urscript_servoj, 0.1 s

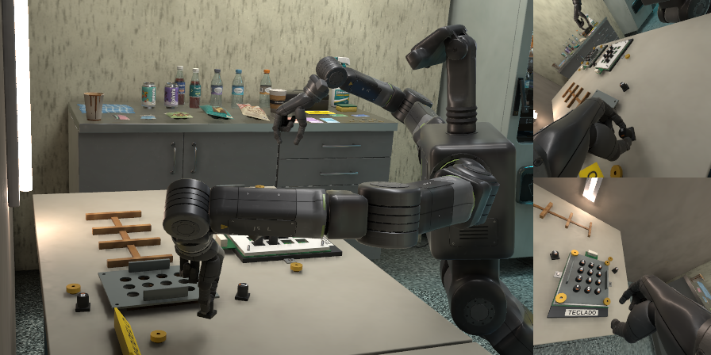R joints 142 80 -110 115 -94 78 -144, 450 -370 187, 0 0 -100, 100 0 0, 18, tips 15 24 124, 16 70 125, 6 44 74, -10 40 66, -22 39 60. L joints 110 63 -107 55 134 -94 -98, 490 469 64, 0 0 -100, 0 100 0, 6, tips 15 -32 124, 16 -63 125, 7 -43 68, -10 -40 61, -21 -40 55. Torso joints 207. Base. Camera 273 1536 568, 12 -96 -25, -99 -14 6
servoj([2.4847, 1.3912, -1.9181, 2.0117, -1.6362, 1.3679, -2.5209]) # right
rq_move(207) # right
set_thumb([0.015, 0.024, 0.124]) # right
set_index([0.016, 0.070, 0.125]) # right
set_middle([0.006, 0.044, 0.074]) # right
set_ring([-0.010, 0.040, 0.066]) # right
set_little([-0.022, 0.039, 0.060]) # right
servoj([1.9251, 1.1069, -1.8628, 0.9677, 2.3443, -1.6487, -1.7109]) # left
rq_move(240) # left
set_thumb([0.015, -0.032, 0.124]) # left
set_index([0.016, -0.063, 0.125]) # left
set_middle([0.007, -0.043, 0.068]) # left
set_ring([-0.010, -0.040, 0.061]) # left
set_little([-0.021, -0.040, 0.055]) # left
set_torso([0.207])
set_base([0.000, 0.000, 0.0000])

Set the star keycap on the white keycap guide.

set_index([0.015, 0.070, 0.125]) # right
set_ring([-0.010, 0.041, 0.066]) # right
set_little([-0.021, 0.039, 0.060]) # right
servoj([1.9339, 1.1047, -1.8566, 0.9628, 2.3398, -1.6633, -1.7031]) # left
rq_move(255) # left
set_thumb([0.016, -0.046, 0.120]) # left
set_index([0.018, -0.050, 0.121]) # left
set_middle([0.007, -0.043, 0.065]) # left
set_ring([-0.010, -0.040, 0.059]) # left
set_little([-0.021, -0.040, 0.053]) # left
